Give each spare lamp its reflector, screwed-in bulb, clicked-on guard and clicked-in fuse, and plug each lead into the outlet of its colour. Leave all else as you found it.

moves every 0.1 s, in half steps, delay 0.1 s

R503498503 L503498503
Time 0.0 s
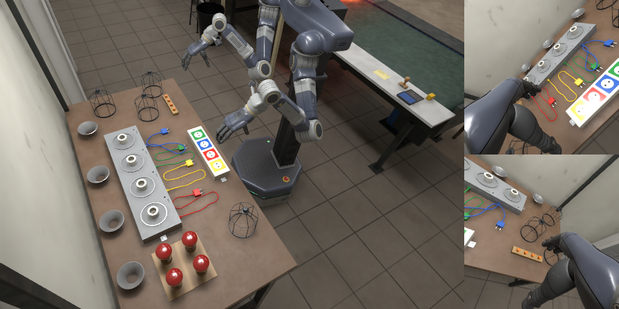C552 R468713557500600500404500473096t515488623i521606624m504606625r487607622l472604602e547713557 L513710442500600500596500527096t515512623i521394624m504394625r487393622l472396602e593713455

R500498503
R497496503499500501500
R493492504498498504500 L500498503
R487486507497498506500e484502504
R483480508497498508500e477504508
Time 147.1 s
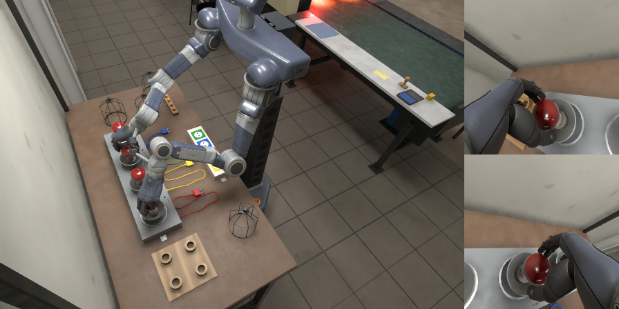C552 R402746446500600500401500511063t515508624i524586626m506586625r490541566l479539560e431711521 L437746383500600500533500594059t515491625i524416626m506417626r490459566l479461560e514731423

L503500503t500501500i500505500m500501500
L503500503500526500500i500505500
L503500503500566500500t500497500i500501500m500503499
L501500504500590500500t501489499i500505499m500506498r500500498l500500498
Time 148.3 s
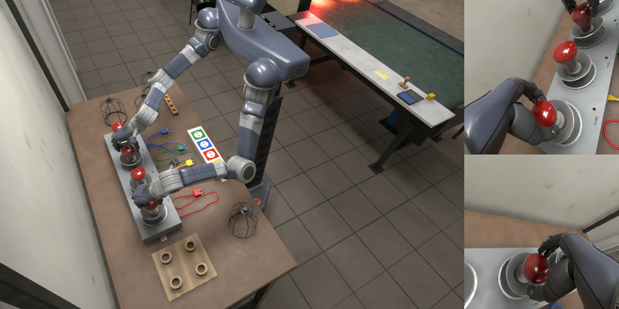C552 R402745447500600500401500512063t515508624i524586626m506586625r490541566l479539560e430711521 L437746384501600500595499470048t523486625i523423625m505423625r490459560l479460554e521723410

L500496494499600501500t483486497m502508498r500499498l500499498
L500496497500576500500
L500496500500536500500
L503496503500512500500r499499499l500499499
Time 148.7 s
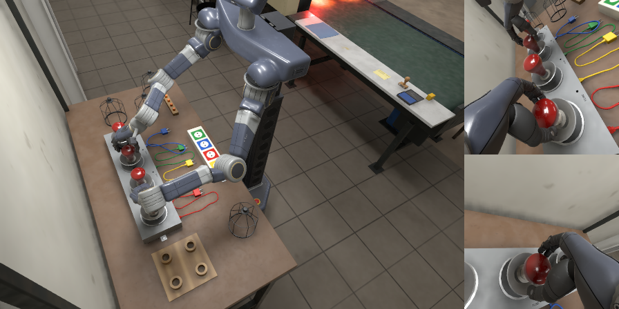C552 R402746446500600500401500511063t515508624i524586626m506586625r490541566l479539560e431711521 L437746383500600500557500418051t520487624i523420626m506421625r490459557l478459552e510709402

Lt492486498i500510499
Rt500499500i500501500m500501500 Lt493487498m501508499
Rt500498500i500502500m500502500 Lt497494499i500505499m500504499
Lt502500500i500499500m500499500r501500500l500501500
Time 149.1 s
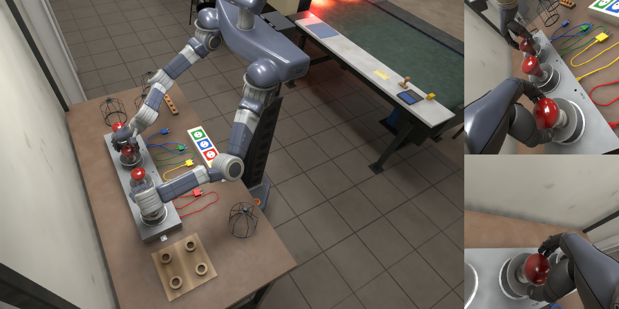C552 R402746446500600500401500511064t515507624i524587626m507587625r490541566l479539560e430711521 L437746383499600500554500416051t513487624i523420625m506422625r490458556l478458551e509708401

Lt502501500i500498500m500498500
L504496504t501502500i500497500m500497500
Lt501504500i500496500m500497500
Lt500507500i500494500m500493500r500501502l501500501
Lt500505500i500496500r499501504l501501505
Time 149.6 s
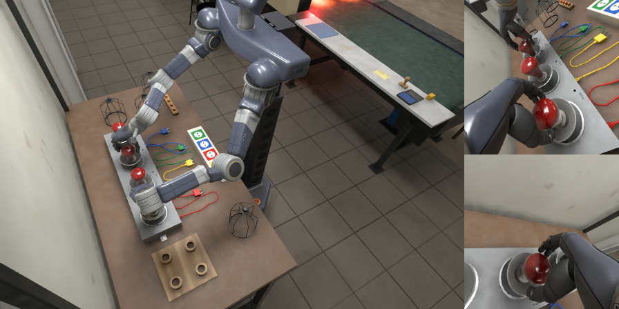C552 R402745446500600500401500511066t514506624i524588626m507588625r490541566l479539560e431711521 L437746383500600500553500415057t514489624i523416625m506418625r491458557l478459551e509708401

hold
Lt501501500r500501506l500501503
Lt501500500l500500502
R501494504 L503494503r500500504
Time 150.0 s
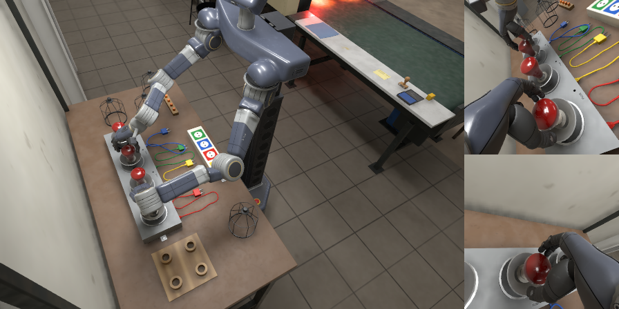C552 R402746446500600500401500511066t514506624i524588626m507588625r490541566l479539560e431711521 L437746383500600500553500415067t514494624i523412625m506412625r490459562l478460556e509708401

R500488503 L503486503r500500502l500500502
R496464504500496500500 L498462507500496500500
R488432508500490500500 L494434514500488500500r500500501l500500502e502484490
R473434515500480500500 L489436524500480500500
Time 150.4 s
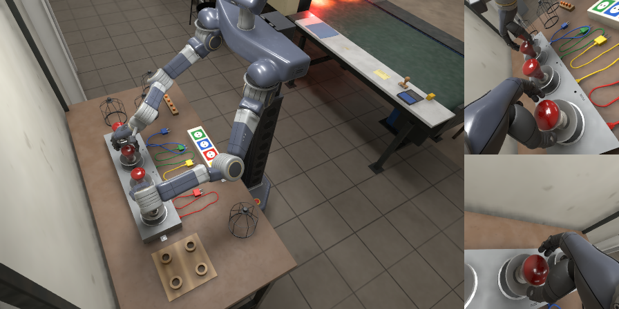C552 R401742446500600500401500510066t514506624i524588626m507588625r490541566l479539560e430709521 L437742383500600500554500416067t515494624i523412625m506412625r490460565l478460558e509707401

R456462523500470500500 L486464535500470500500
R447486525500464500500 L480486540500464500500l501501501
R444492525500462500500 L479494542500462500500
R447494525500462500500e480498552 L479496542500462500500
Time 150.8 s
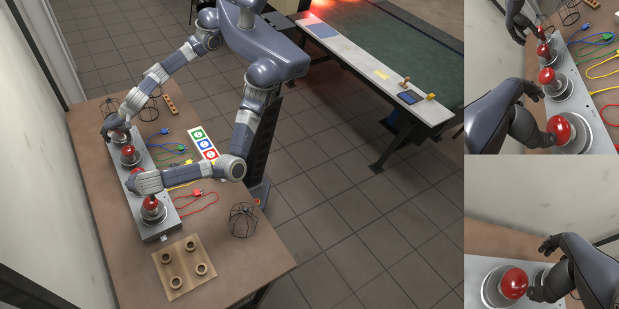C552 R393733450500600500401500489066t514506624i524588626m507588625r490541566l479539560e424707528 L434733389500600500570500429067t515494624i523412625m506412625r490460566l478461559e512710402

R454494527499462501500e482498553 L480496540500462500500
R464494532499462501500 L480496540500462500500
R473494539500464500500 L480494540500464500500
R483496543499464499500 L480494540500464500500
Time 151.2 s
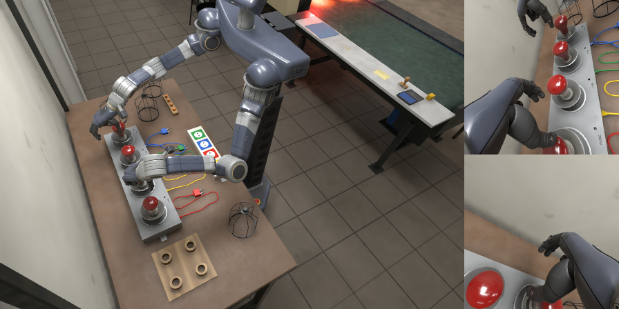C552 R382732456500600500408500461066t514506624i524588626m507588625r490541566l479539560e421707540 L429733398500600500588500452067t515494624i523412625m506412625r490460566l479461560e513717407

R494496547499462499500 L480496540500462500500
R504498551500462500500 L480496540500462500500
R513498557500462500500 L482496539500462500500
R518504557500462500500 L482500539500462500500
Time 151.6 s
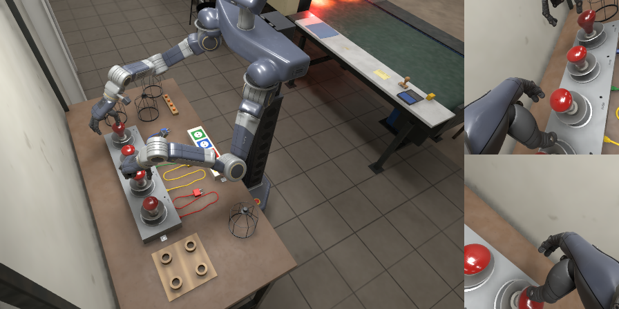C552 R380731464500600500420500439066t514506624i524588626m507588625r490541566l479539560e422710552 L425732405500600500597500475067t515494624i523412625m506412625r490460566l479461560e513721411

R521512557500462500500e520518559 L480508540500464500500
R517532544500472500500e524520546 L485530531500472500500
R508558523500486500500e529528525 L492556515500484500500
R504558507 L500556506
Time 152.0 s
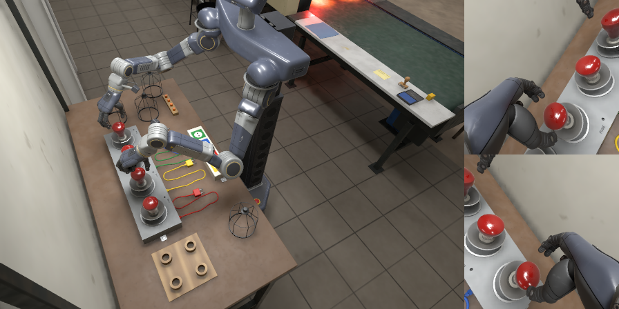C552 R383733476500600500440500420066t514506624i524588626m507588625r490541566l479539560e426715564 L420733414500600500600500503067t515494624i523412625m506412625r490460566l479461560e511725416

R501534501500498500500 L503534500
R503512500500472500500 L503512497500476500500
R504502502501432499500 L503502500500438500500e492510515
R500498503500408500500 L501498504499416501500
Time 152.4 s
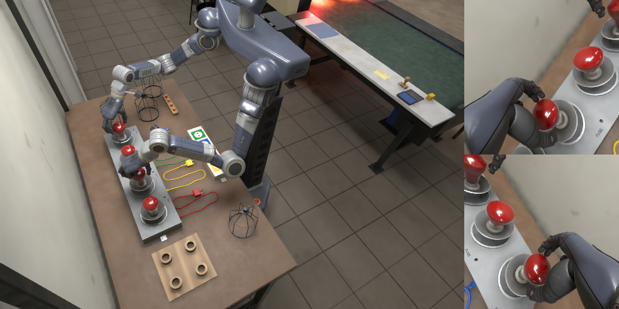C552 R384743478500600500451500413066t514506624i524588626m507588625r490541566l479539560e430718566 L420743414501600500599499515067t515494624i523412625m506412625r490460566l479461560e513729420

R499498501500398500500 L500498503499408501500
R500498500500396500500 L500498500500408500500
R503496500499398501500 L501498499500408500500
R504496499497398500500 L503498500500432500500
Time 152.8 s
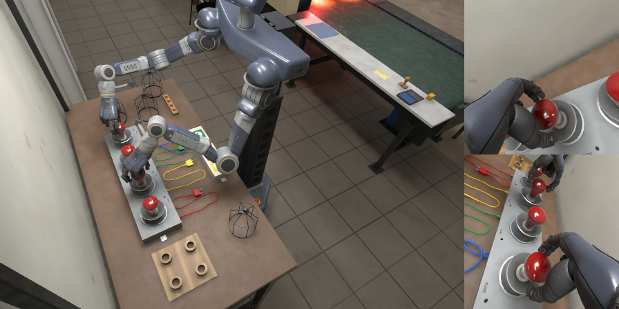C552 R384743478500600501523501403066t514506624i524588626m507588625r490541566l479539560e421709561 L419743415500600500569500573067t515494624i523412625m506412625r490460566l479461560e507729426

R503498500500398500500 L503496500500470500500
R504496499500426500500 L503498500499492499500
R504496499499468501500
R503500503499492501500
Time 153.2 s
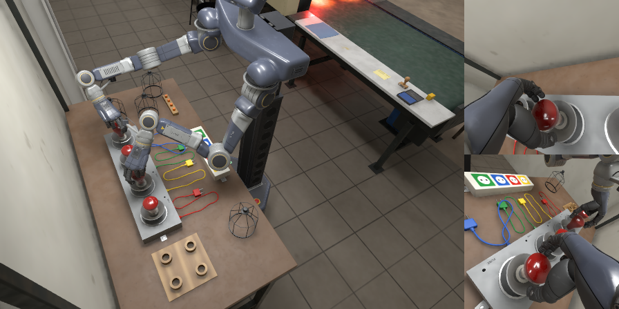C552 R384743478500600500580500440066t514506624i524588626m507588625r490541566l479539560e415696543 L419743414500600500543500590067t515494624i523412625m506412625r490460566l479461560e501727428

hold
hold
hold
hold
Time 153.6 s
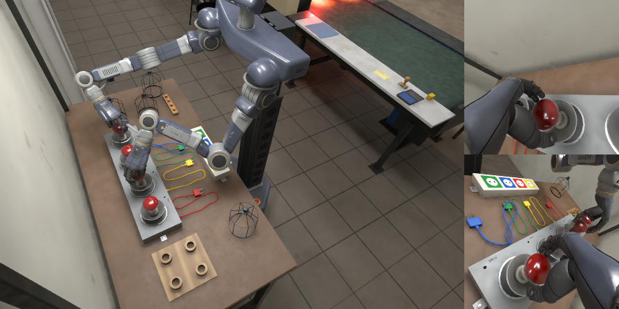C552 R384743478500600499582500443066t514506624i524588626m507588625r490541566l479539560e415696542 L419743415500600500543500590067t515494624i523412625m506412625r490460566l479461560e500727428

L504500499
R503500500
L503498500
R503498500
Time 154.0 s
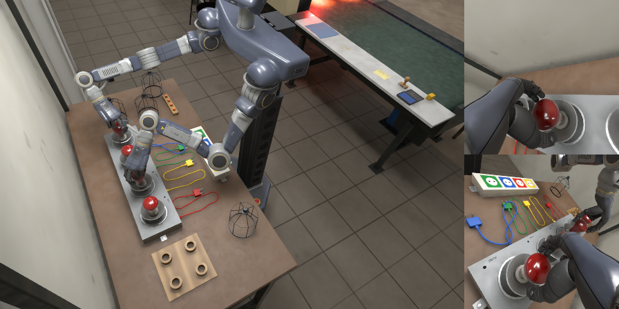C552 R384743478500600500582500443066t514506624i524588626m507588625r490541566l479539560e415696542 L420743414500600500543500590067t515494624i523412625m506412625r490460566l479461560e501728428

hold
Rt501506500i500496500m500495500 Lt500494500i500505500m500505500
R504498502 L501500501
R506500503t500506500i500496500m500495500 L501502501t500494500i500505500m500505500
Rt500505500i500496500m500495500 Lt500495500i500505500m500505500
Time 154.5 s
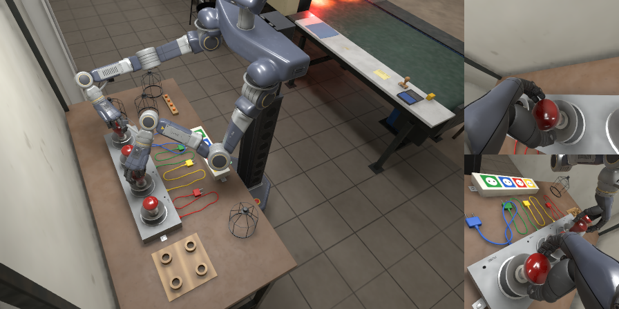C552 R384743478500600500582500443061t515509624i524585626m506585625r490541566l479539560e415696542 L420743414500600500543500590061t515491624i523415625m506415625r490460566l479461560e501727428

Ri500496500m500495500 Lt500495500i500505500m500505500
Rt500499500i500496500m499500500 Lt500501500i500501500m501505500
R501498501500510500500i500495500 L503498500501510501500t500496500i500502500m500502500
R501498501501546501500t500504500i500499500m500498500e506524547 L503500500501546501500t501488499i500505499m500504498r500500497l500500498e533508483
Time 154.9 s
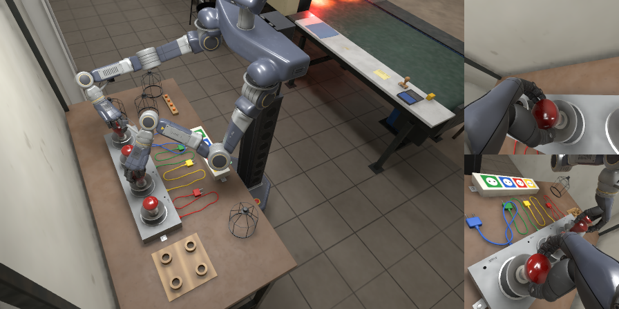C552 R384743478500600500582500443054t515512624i524581626m506581625r490541566l479539560e415696542 L419744414500600500543500590054t515488624i524419626m506420626r490460566l479461560e501728428

R501500501501582501500t501511499i499496499m500494499r500500498l500500498 L503500500500582500500t501481498i499508499m500507498l501500497
R503498503500598500500t501517498i499492499m500491498r500500497l500500497 L504498502500596500500r500500497
R501498501499600499500t502517498i499491499m500490498r500500497l501500497e536556576 L501498501500600500500t499481497i499509499m500509498r500500497l501500497
R501498501499600501500r500500497l501501497 L500498500500600500500r500500497
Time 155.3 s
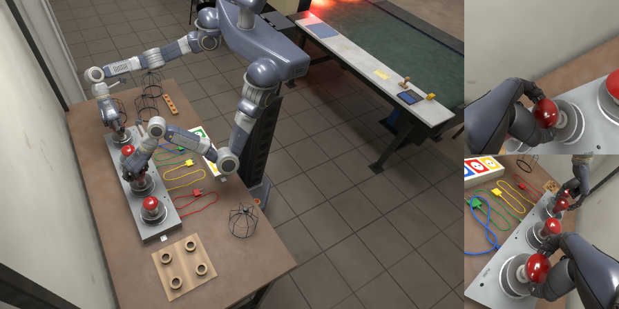C552 R384743478500600501551501414052t514514624i524580625m506581625r490541565l479539558e419706557 L420744414501600500576499565051t516486624i524420625m506420625r490460564l479461557e510730424

R503498500499600501500r500500497 L503498500500600503500r500500497l500500498
R503498500500598500500r500500497l500500498 L503498500501600501500r500500497l500500498
R501498501500598500500r500500497l500500498 L501498499501600501500
R501498501500600500500 L501498499501600501500r500499497l500499498
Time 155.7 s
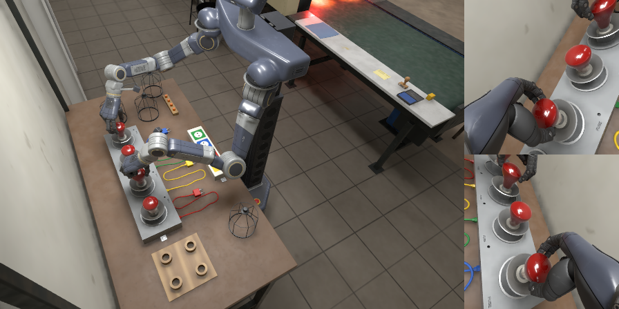C552 R384743478500600501469501405051t515515624i524580625m506581625r490541560l479540555e427716567 L420744415501600500599499486051t515486624i524420625m506420625r491460560l479461554e513726417

R501498501500600500500r500501497l500501498 L503498500501598501500
R501498501500600500500e501510452 L501498501500598500500
R501496501500600500500 L501496501500600500500r499499499l500499499
R501496501501600501500r499501499l500501499 L501496501500600500500
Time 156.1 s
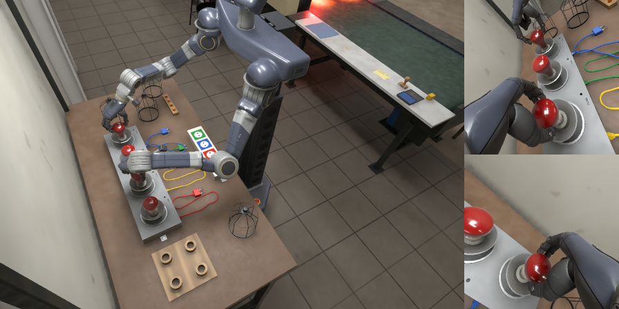C552 R384744478501600500413501451051t515515624i524580625m506581625r490541557l479540552e430720561 L420744414500600500562500422051t516486624i524420625m506420625r491459557l479460552e504715410

R501496501501590501500e487486425 L501496501501590501500
R501496501500554503500 L501494501501554501500r500498499l500499499
hold
R503494503500502500500
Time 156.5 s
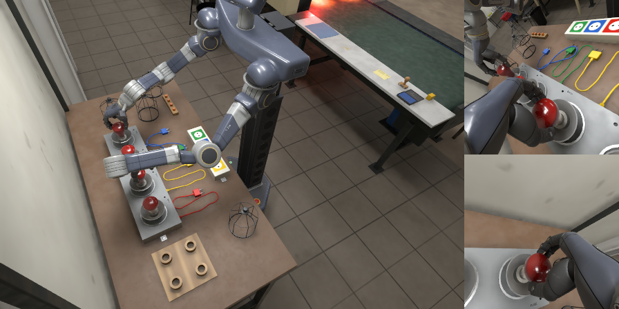C552 R384744478500600500401500510051t515514624i524580625m506580625r490542556l478541551e429719547 L419744414500600501507501400051t516486624i524420625m506420625r490458556l478459551e489700410

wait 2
Rt501511499i499494500m500494499 Lt499488499i499507500m500507499
Rt500503500i500498500m500498500 Lt500497500i500502500m500502500
Rt500499500i500501500m500501500 Lt500501500i500499500m500499500
Rt500498500i500502500m500502500 Lt500502500i500498500m500498500
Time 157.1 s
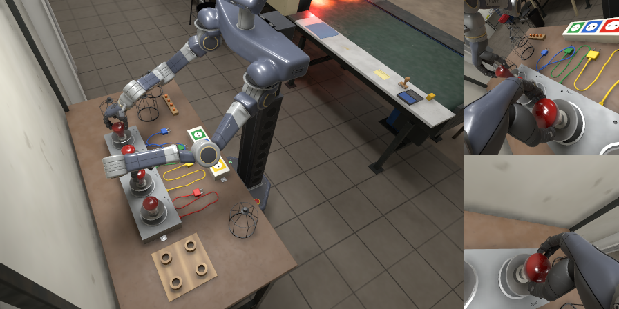C552 R384743478500600500401500511052t515514624i525580626m506581626r490542556l478541551e429719547 L419744414500600501506501400052t516486624i524419626m506420625r490457556l478458551e489700410

Rt500497500i500503500m500503500 Lt500503500i500497500m500497500
R501500501t500497500i500504500m500504500 Lt500503500i500497500m500497500
Rt500497500m500502500r500499501l500499501 Lt500503500i500498500r500501501l500500501
Ri499501500r500499504l500499504 Lt499502500r500502504l500501504
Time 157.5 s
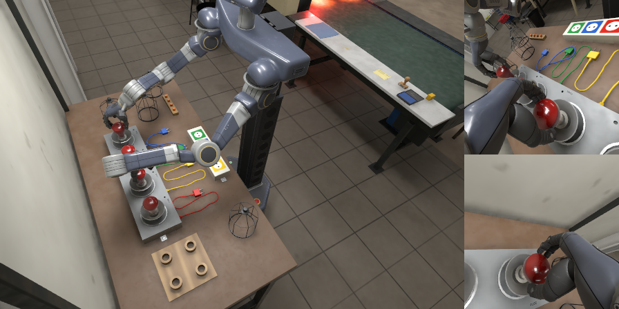C552 R384743478500600500401500511058t515510625i525584626m506584626r490542556l478541551e429719547 L419743414500600501506501400058t516489624i524416626m506416626r490457556l478458551e489700410

R501500501500492500500l500499503 L504500502500492500500r500501503l500501503
R501500501500454500500r500499507l501499506 L504500502497454500500r500501506l501502505
R503498503500418500500l501499504e507508568 L504500502497418500500l500500503e574564485
R504496504500404500500r500500504l501499504 L504498502500404500500l500500503
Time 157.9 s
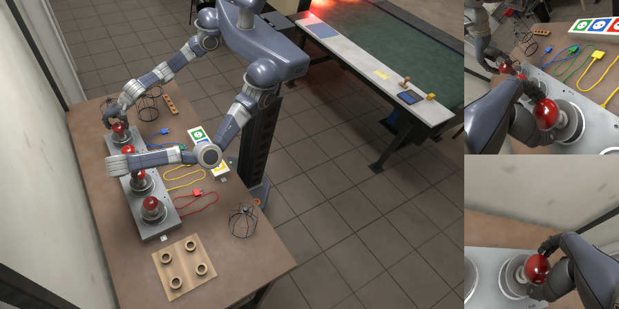C552 R384744478500600500400500496061t515509625i524585626m506585626r490541561l478540556e429720551 L419744414500600500521499402061t516491624i524415626m506415625r490459560l478460555e493704409

R504498502500400500500r500500502 L503498503501402501500r500500502
R501500501497400500500e496486554 L500498503501400501500r500500502l501500502
R499500501497400500500 L501498501500400500500r500500502
R499498501499400499500 L501498501500402500500
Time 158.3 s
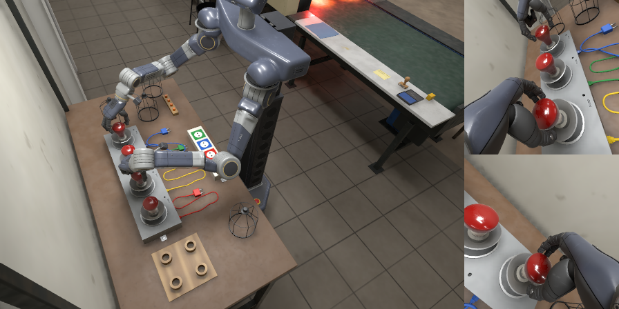C552 R385743478500600501429501430061t515509625i524585626m506585626r490540566l479539560e430719565 L420744414500600500582500442061t516491624i524415626m506415625r490459564l478460558e509719411

R500496500499402499500 L500498503500402500500r500501501l500501501
R501496501497402500500 L501498501500402500500
R501498501497400500500 L501500501500402500500
R500498500499400501500 L501500501500400500500
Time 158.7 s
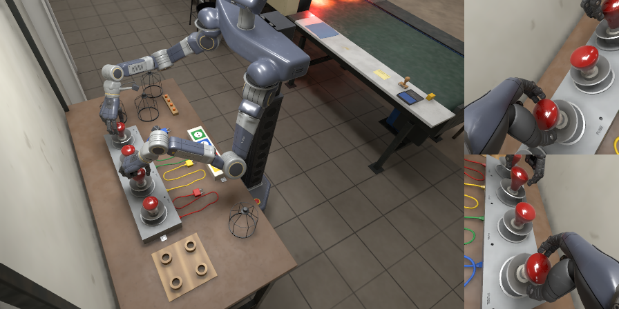C552 R384743478500600501496501400061t515509625i524585626m506585626r490540566l479539560e424712565 L420743414500600500599500513061t516491624i524415626m506415625r490460566l478461559e514728419

R501496499500400500500 L501500501500400500500e457496521
R503498500500400500500 L503500500499400499500
R503498500499410501500 L503498500499410499500
R503496500499448501500 L501498501499446499500
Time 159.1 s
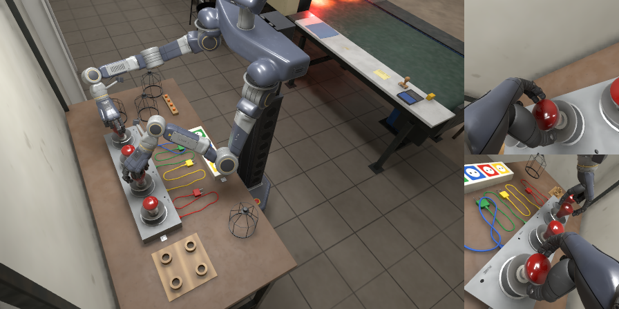C552 R384743478500600501566500425061t515509625i524585626m506585626r490540566l479539560e416700550 L420744414500600500563500578061t516491624i524415626m506415625r490460566l478461560e506729425

R504496502500484500500
hold
R503500503
hold
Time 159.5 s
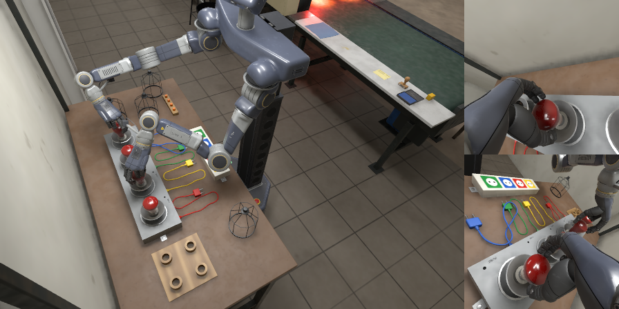C552 R384743478500600500582500443061t515509625i524585626m506585626r490540566l479539560e415695543 L419743414500600500543500590061t516491624i524415626m506415625r490460566l478461560e501727427

Rt500505500i500497500m500495500 Lt499495500i500504500m501505500
hold
R501502501i500496500m500495500 L503502500t500495500i500504500m500505500
Rt500499500i500496500 Lt500501500i500505500m500505500
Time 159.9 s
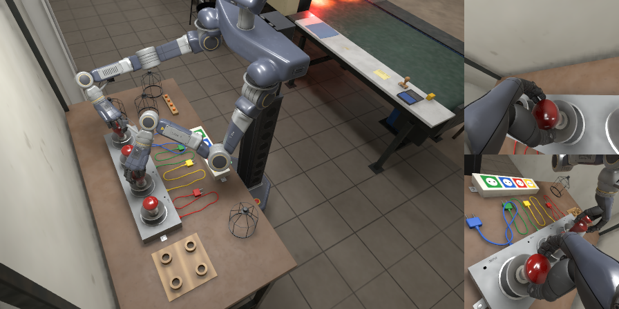C552 R384743478500600500582500442055t515512625i524583626m506582626r490540566l479539560e415695542 L419744414500600500543500590055t515489625i524418626m507419626r490460566l478461560e501727427

R504500502500510500500i500500499m500499500 L503500500500510500500i500505500m500501500
R501500501500546500500t500506500i500498500m500496499l500500499e506526550 L503500500500546500500t500499500i499501500
R501500501501582501500t501514498i499495499m500493498r500500497l500500498 L503500503500582500500t500490499i499502499m500503499r500500499l501500499
R503498503500596500500t501518497i499492499m500491497l501500497 L503498503500596500500t500483498i499505499m500507498r500500497l501500497e555510473
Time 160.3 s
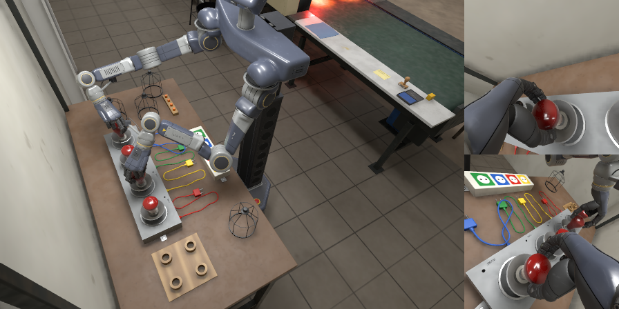C552 R384744478500600500572500431054t515512625i524581625m506581626r490540566l479539559e415698547 L419744414500600500556500583055t515490625i524421626m507420626r490460566l478461560e504728426

R503498503499600501500t501516498m500491498r500500497 L503498503501598501500t500482498i500509499m500509498
R504498502499600501500t502517498i499491499m500489498r500500497l501501497 L503498500501598501500r500500497l501500497
R503496500499600501500m500488498e535538546 L503496500500600500500t501483498i499511499m500510498r500500497
R501496501500598500500r500500497l500500498 L501496501500600500500r500500497l500500498
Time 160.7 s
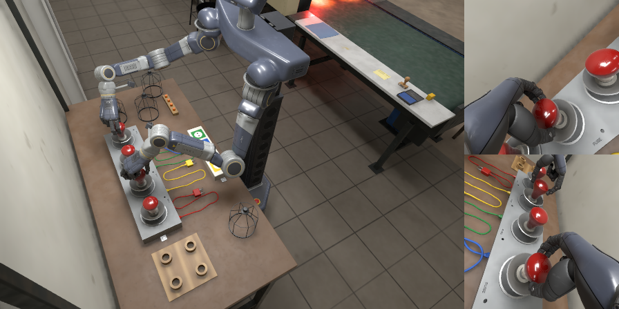C552 R384744478500600501516501401051t514514624i524580625m506581625r490540563l479539557e423711564 L420744414501600500595499532051t515487624i524420625m506421625r490460563l479461557e514729420

R501496501500598500500r500501497l500500498 L503498500501600501500r500500497l500500498
R504496502500600500500 L504496502501600501500
R503496500499600501500m500489498r500501498l500501498 L504496502500598500500r500499497l500499498
R501496501499600501500 L503496500500600500500
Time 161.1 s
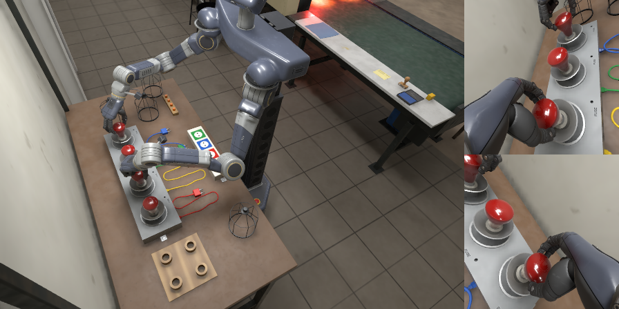C552 R384744478501600501444501417051t515514624i524580625m506580625r490540559l479540554e429717567 L419744414500600500591500458051t516487624i523420625m507421625r490460560l479461554e511721412

R501496501500600500500r500501498e489500436 L504496502500600500500
R501496501503600500500l500501499 L504496502500600500500t499483498i500510499r499499499l500499499
R501494501501590501500 L503496500500590500500
R501494501500554503500t501518497r499501499l500501499 L504494502500554500500
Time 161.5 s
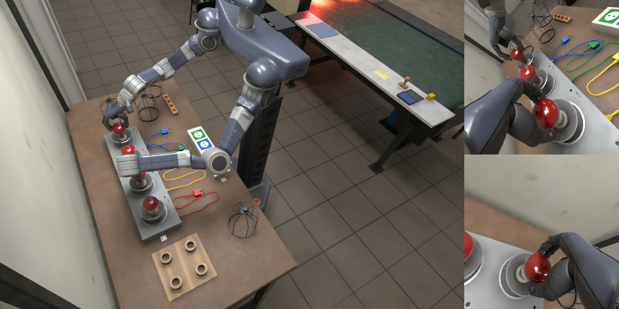C552 R384744478501600500401501487051t516513624i524580625m506580626r490542557l478541552e428719554 L419744414500600500529500404051t516487624i524420625m507421625r490459557l479460552e496706408

L504494502i499511499r500499499l500499499
R503494503500502500500
hold
Rt500513499i500494500m500493499 Lt500488498i499508499m499507498r500499500
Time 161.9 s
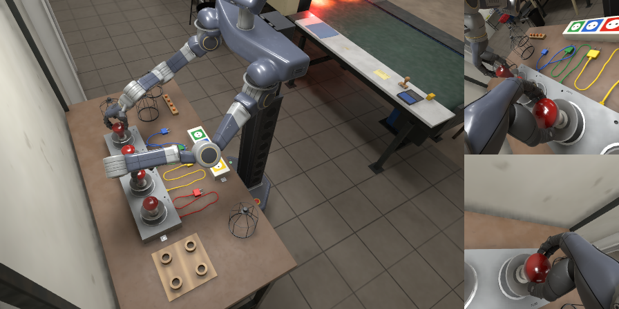C552 R384744478500600500401500511051t516513624i524580625m506579626r489542556l478542551e428719548 L419744414499600500506501400051t515486625i524420626m507421626r490458556l478458551e490700410

Rt500504500i500498500m500498500 Lt500497500i500502500m500502500r499500500
Rt500499500i500501500m500501500 Lt500501500i500499500m500499500r500501500
Rt500498500i499502500m500502500 Lt500502500i500498500m500498500
Rt500497500i500503500m500503500 Lt500503500i500497500m500497500
Rt500497500i500504500m500504500 Lt500504500i500496500m500496500
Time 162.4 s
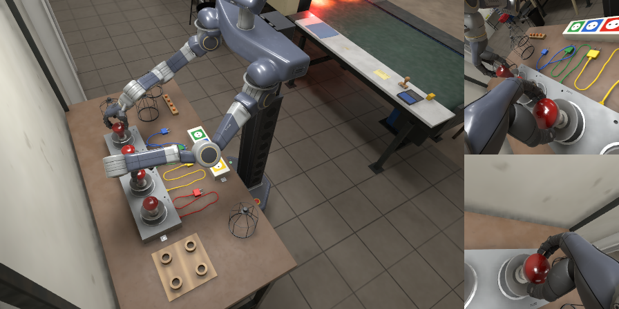C552 R384743478500600500401500511056t516511625i524582625m506581626r489542556l478542551e428718548 L419744414499600500506500400056t515488624i524418626m507418626r490459556l478458551e489700410

Ri500502500r500500501l500500501 Li500497500
Ri500501500r500500503l501498504 Li500499500r500500503l501502502
R503500500500492500500m500501499r500499504l500499503 L503500503500492500500r500501503l500501503
R503500500500454500500t499500500m500500499r500498506l501498505e500502538 L504500502499456499500i499501500r500501507l500502506
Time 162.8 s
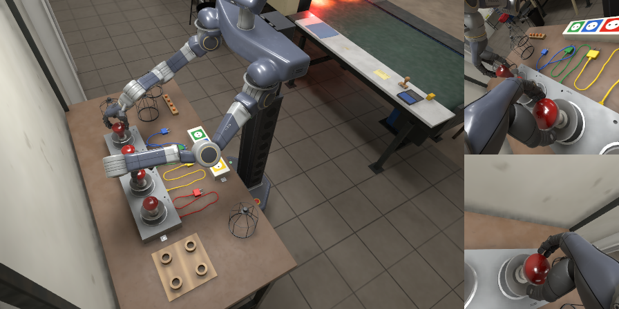C552 R384743478500600500401500510061t516508625i524584625m506585626r490542558l478541553e428718548 L419744414500600500507500400062t515492625i524414626m507415626r490459558l478459552e489700410

R501500501500418500500r500500504l500500503 L504500502499418499500l500501503e571562485
R503498503500404500500r500500504l500500503 L504498502500402500500t500499500
R506498503500400500500l501500502 L503496503501402501500r500500502l501500502
R503500503499400499500r500500502e497484555 L501498501501402501500r500500502
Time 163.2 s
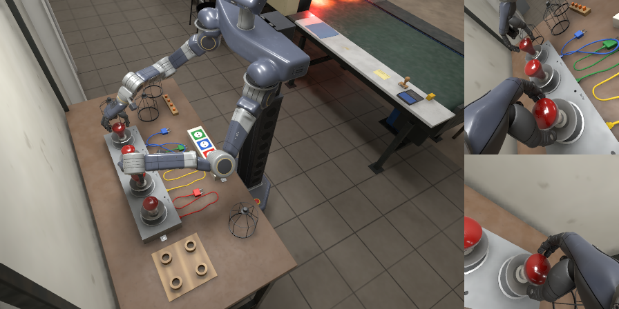C552 R384744478500600501412501452061t515508625i524584625m506585625r490541564l478540557e429719560 L420744414500600499562499422062t515492625i524415626m507415626r490460564l478461556e502712408

R499500501499400499500l501500501 L500498503500400500500r500500502
R499498501497402500500r500499501l500500501 L500498503500400500500l500500502
R500498503497402500500 L500498503500402500500
R501498501499400499500r500499501l500499501 L501498501500402500500
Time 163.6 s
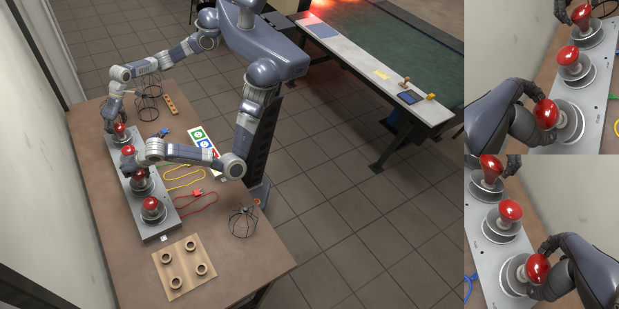C552 R384744478500600501468501405061t515508625i524584625m506585625r490541565l478540559e427715568 L420744414500600500599500486061t515491625i524415626m507415626r490460566l479461559e514724414

R503498500499400499500 L501500501500402500500
R500498500499400501500 L503500500500402500500e472506526
R500498500499400501500 L503500500499400499500
R503496500500402500500 L501500501499400499500
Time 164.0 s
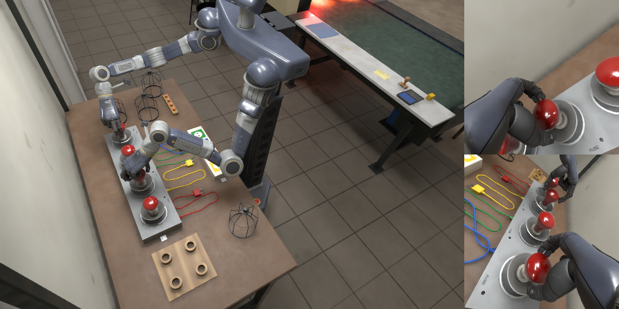C552 R384744478500600501543501409061t515508625i524584625m506585625r490540566l478539560e419706560 L420744414500600500582500557061t515491625i523415626m507415626r490460566l479461560e512729421

R503496500500412500500 L501498501499410499500
R503498500499446499500 L503498500499446499500
hold
L504498502500498500500
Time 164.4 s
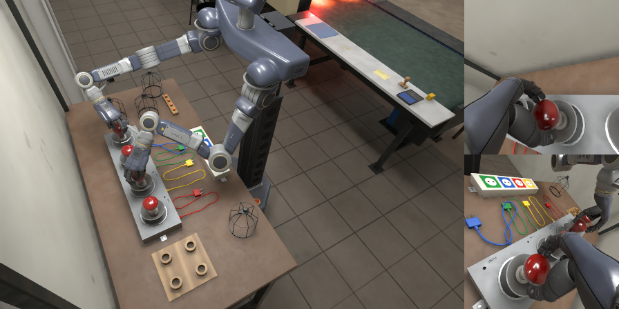C552 R384744478501600500582499443061t515508625i524584625m506585625r490540566l478539560e415695543 L419744414500600500543500590061t515491625i523415626m507415626r490460566l479461560e502727426

hold
hold
Ri500499500m500499500 Lm500501500
Rt500504500i500495500m500495500 L500500500t500495500i500504500m500505500
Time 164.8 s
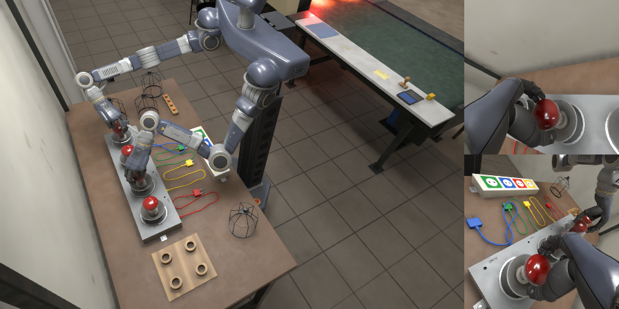C552 R384744478501600500582499442061t515508625i524584625m506585625r490540566l478539560e415695542 L420744414500600500543500590061t515491625i523415626m507415626r490460566l479461560e502727426

R503500500 L501502501
Rt500504500i500495500m500495500 Li500504500m500506500
R503500503500506503500t500504500i499500500m500501500 L503500500500506500500t500501500i500505500m500506500
R501500501501542501500t500502500i500499500m500499500e503524550 L501500499500542500500t500501500i500500499m500501500e527506482
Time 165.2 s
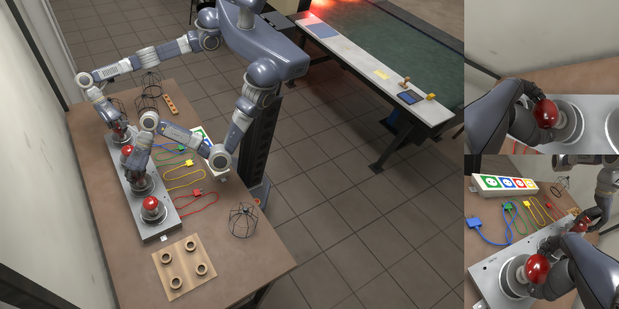C552 R384744478500600500581500442054t515511625i524580626m506581625r490540566l478539560e415695542 L420744414500600500544500590054t516488625i524419626m507420626r490460566l479461560e502727426

R501500501500580500500t501508499i499495499m500495499r500501498l501501498 L501500501500580500500t500493499i500502499m500503498r500500499l500500499
R503498503500596500500t502514498i499491499m500491498r500500497 L503498503500596500500t500484498i500505499m500505498r500500497l500500497
R503498503500600500500t502516498i499490499m500491498l501501497 L504496502500600500500t499480498i499508500m500507498l501500497
R501498501499600501500t502517498i499488499m500489498r500500497e536544568 L503496500500600500500t499482498m500508498r500500497e533488466
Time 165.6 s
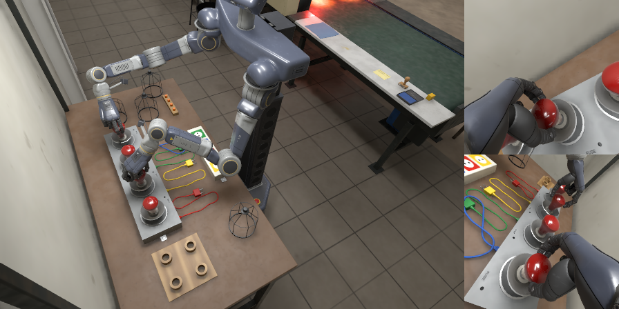C552 R384744478500600501544501410052t514514624i524580625m506581625r490540564l479540558e418704557 L419745414501600500581499559052t516488624i524420625m506421625r490460565l478461558e510729422

R501498501499598501500t502516498r500500497l501500498 L503496500501598501500t499482498i499510499m500510498r500500497l501499498
R503498503500598500500r500500497l500500498 L503496500501598501500l501500498
R503498503500600500500r500500497l500500498 L501496501501600501500r500500497l500500498
R503498503501600501500 L503496500500600500500l500500498
